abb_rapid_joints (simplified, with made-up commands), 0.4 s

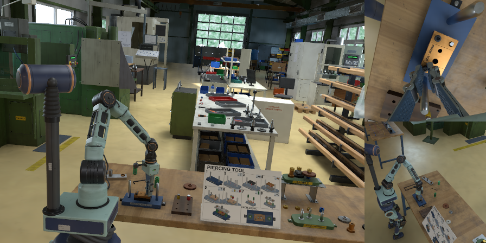R joints -12 34 -54 124 44 42 163, 360 -218 79, 2 -1 -100, 82 57 1, 12. Torso joints 399. Base. Camera -1326 -420 906, 97 3 -23, 5 -100 8
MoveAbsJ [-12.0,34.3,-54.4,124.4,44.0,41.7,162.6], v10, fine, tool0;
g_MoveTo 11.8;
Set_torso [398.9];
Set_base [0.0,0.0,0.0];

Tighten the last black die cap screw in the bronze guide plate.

MoveAbsJ [-12.4,34.4,-54.9,124.1,44.1,42.2,163.7], v10, fine, tool0;
g_MoveTo 8.2;
Set_base [0.1,-0.2,0.0];
